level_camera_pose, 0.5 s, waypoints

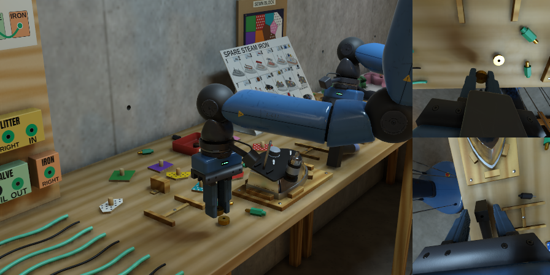R 342 441 1285, -17 96 -20, -76 0 65, 48. L 14 475 930, 0 100 0, 80 0 61, 22. Base. Camera 536, -1 33 95, 100 2 0
R586610571483596480424500565048 L503619482500600500580500561022 B500500500

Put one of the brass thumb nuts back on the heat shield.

L513602504500600500506500600016
